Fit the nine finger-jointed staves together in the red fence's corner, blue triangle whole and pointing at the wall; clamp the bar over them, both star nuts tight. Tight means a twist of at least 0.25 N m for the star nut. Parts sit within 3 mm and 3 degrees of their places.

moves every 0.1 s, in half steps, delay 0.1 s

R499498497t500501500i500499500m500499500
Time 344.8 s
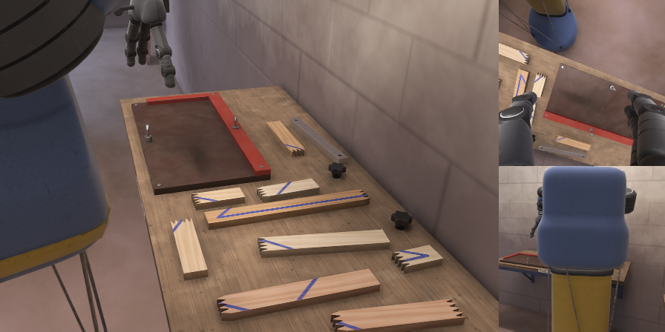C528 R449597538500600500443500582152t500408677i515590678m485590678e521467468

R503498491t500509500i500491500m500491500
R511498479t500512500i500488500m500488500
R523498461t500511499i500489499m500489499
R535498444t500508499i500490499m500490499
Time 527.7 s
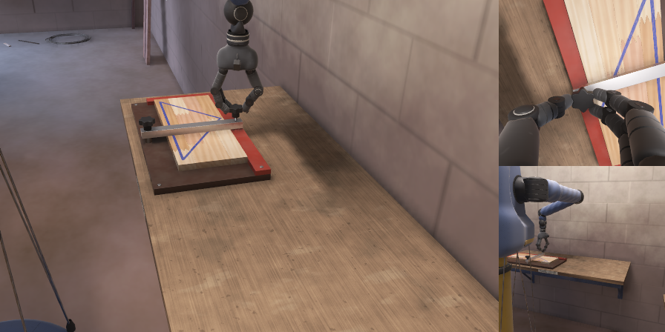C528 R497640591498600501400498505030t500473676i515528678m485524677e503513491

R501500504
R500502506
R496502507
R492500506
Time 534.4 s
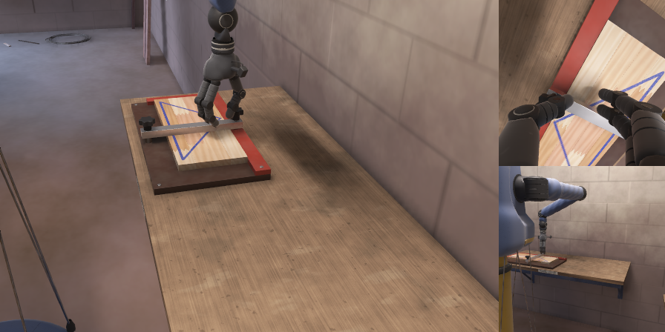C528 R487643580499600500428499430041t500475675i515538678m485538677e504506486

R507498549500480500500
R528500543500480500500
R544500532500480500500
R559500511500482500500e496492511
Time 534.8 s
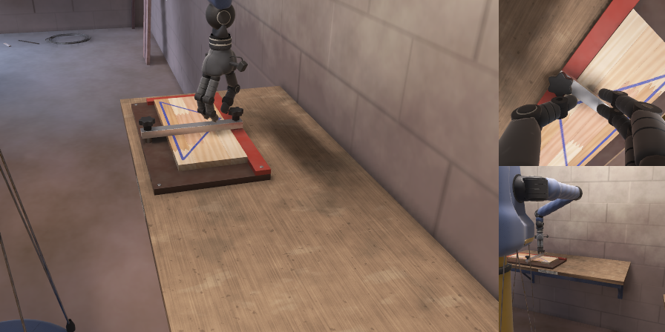C528 R486643590499600500440499420034t500482673i515538678m485538678e502506495

R568498491499484497500
R571500463499484497500
R546504450500482500500
R523500444500482500500
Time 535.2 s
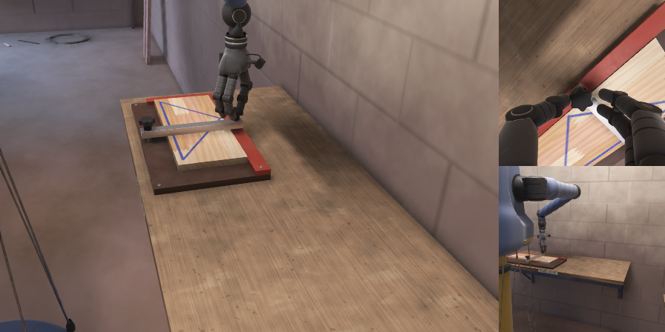C528 R498643591499600500453499412047t500468676i515538678m485538678e502503495

R501496448501482498500
R481496456499482497500
R467496466498482499500
R461498483500482500500
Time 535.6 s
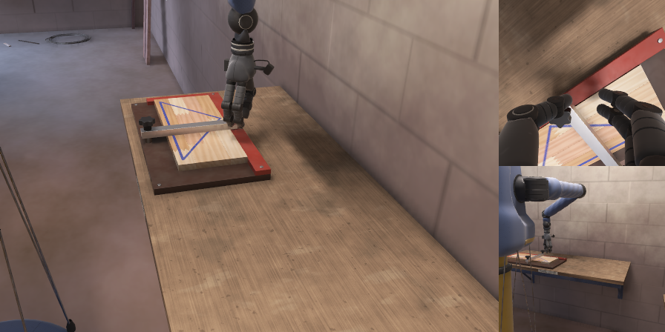C528 R499643579500600500465500406044t500472676i515538678m485538678e504501486

R456500498500480500500e496496511
R458500518499480502500e492494531
R465498535497480501500e490498543
R480498546498480499500e488500549
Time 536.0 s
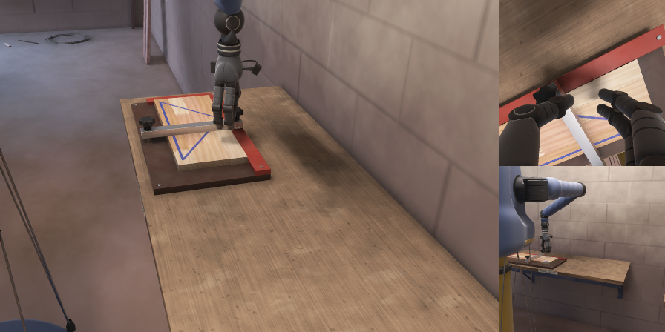C528 R491643578500600500479500402040t500476675i515538678m485538678e503499487

R497498554500480500500e488502549
R521498551500480500500
R541498541500482500500
R561498525501482498500
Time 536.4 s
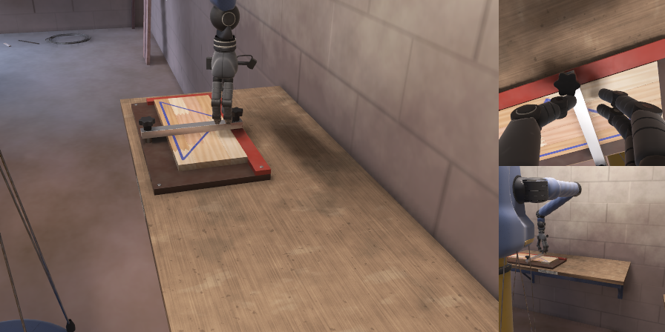C528 R489643588499600499497499400037t500479674i515538678m485538678e500498499

R577500504501484498500
R563504481500484500500
R546500465501484498500
R525496456501482498500
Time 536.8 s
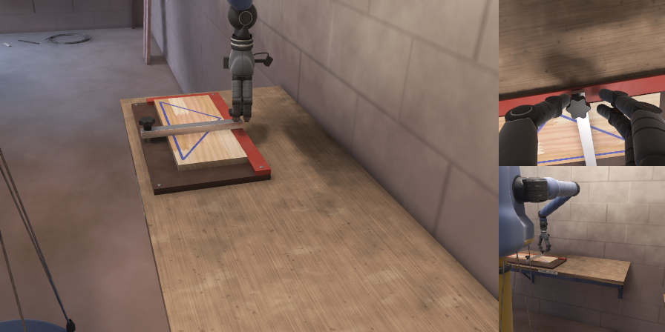C528 R501644590499600499509500400048t500468677i515538678m485538678e500497498

R508494452499480497500
R490496454498480499500
R474498464500480500500
R461500478500480500500
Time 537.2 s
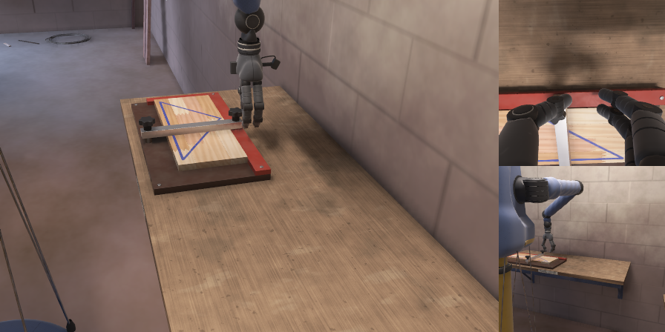C528 R505643580500600499523499403044t500472676i515538678m485538678e502494491

R454500493500480500500
R454500512498480499500e494494525
R461498529498480499500e490498541
R476498547500480500500e488502549
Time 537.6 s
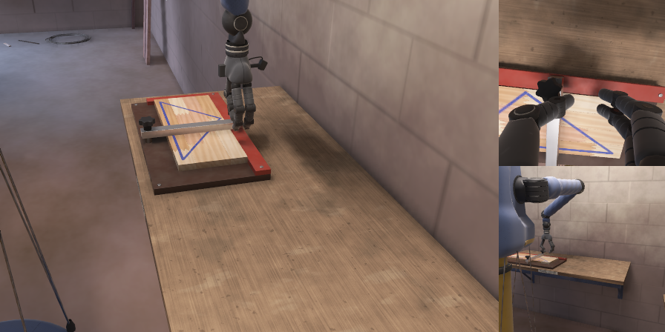C528 R495644578501600500538499408040t500476675i515538678m485538678e501492493

R492498554500480500500e485502550
R513498555500482500500
R531496553501484498500
R535496535501492498500
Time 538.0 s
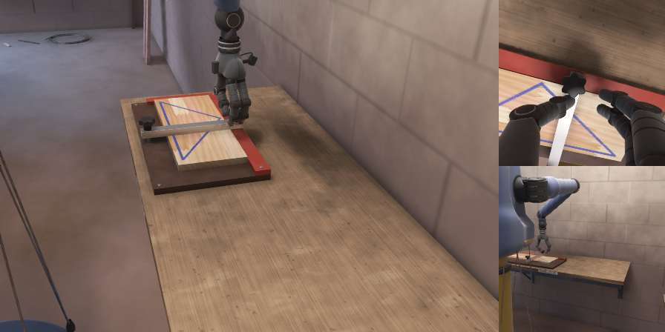C528 R492644587500600499551500414042t500474675i515538678m485538678e498492501

R518500510500498500500
hold
hold
R501498498t500499500i500496500m500495500
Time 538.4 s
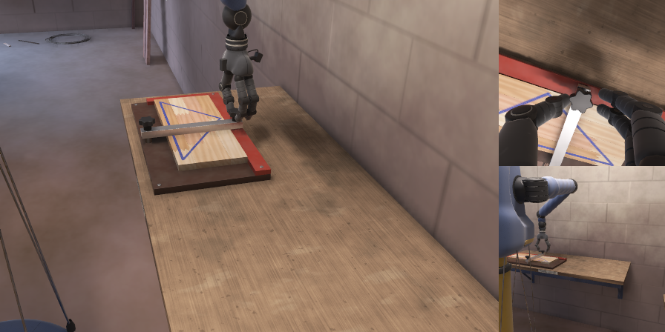C528 R497644592500600500555500416048t500468677i515538678m485538678e498492503

Rt500501500i500489501m500488500
Rt500501500i500489501m500488500
Rt500501500i500488500m500489500
Rt500505499i500500499m500500499
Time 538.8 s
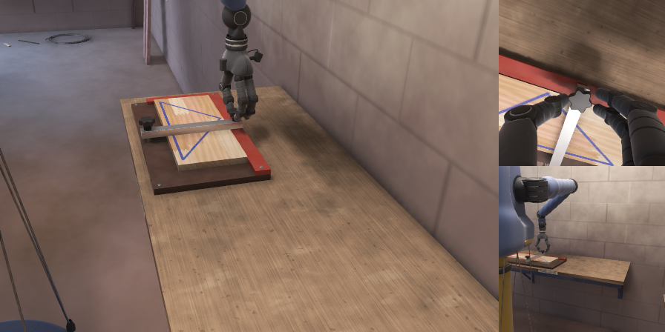C528 R497644591500600500555500416041t500466677i515530679m485529678e498492503

Rt500515496i500496497m500495497
Rt500526491i500489495m500488495
Rt500532487i500482493m500481493
hold
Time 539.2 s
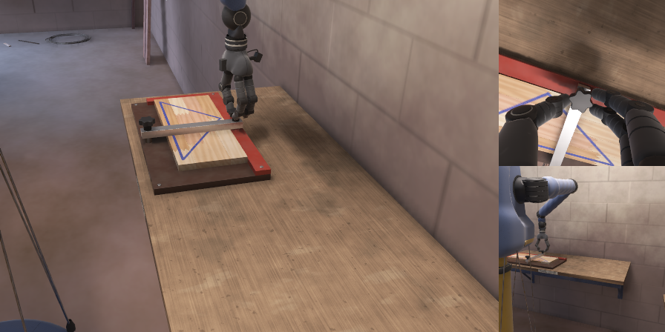C528 R496644592500600500555500416032t500470676i515525676m485524676e497492504

Rt500532487i500481494m500481494
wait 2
R503496499498514499500
R500496500498532499500
R502496501501556498500
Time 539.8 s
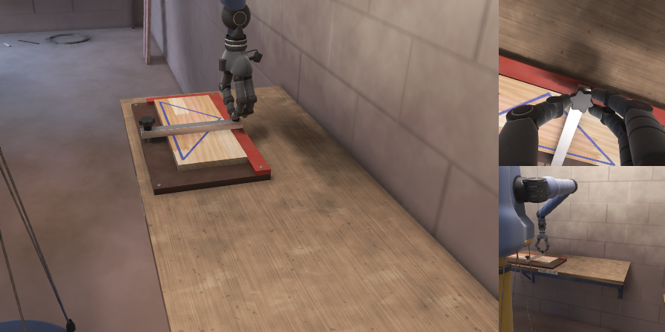C528 R496644592500600499552499414030t500471676i515524676m485523676e498492504

R503496499501578498500
R503498497500590500500e513542481
R503498497500594500500
R503498497500596500500
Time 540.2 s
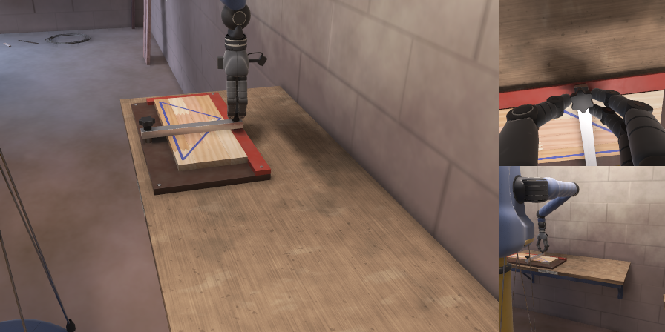C528 R496644592500600499503499400030t500471676i515525676m485523677e500499500

R504498495500596500500
R504498495500590500500e506538481
R504498493500584500500
R504498493498574499500
